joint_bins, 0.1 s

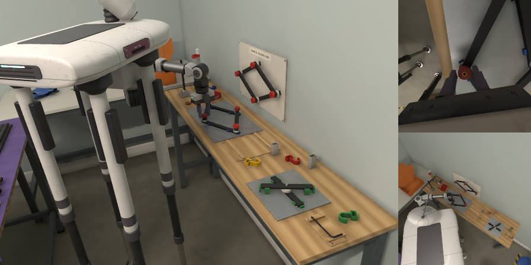R joints -39 95 90 136 87 86 -150, 530 -164 52, 0 -1 -100, 80 -61 0, 37. Torso joints 566. Base. Camera -803 -767 723, 80 38 -47, 39 -92 -9

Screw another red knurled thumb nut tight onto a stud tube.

128 128 128 128 128 128 128 0 128 128 128 128
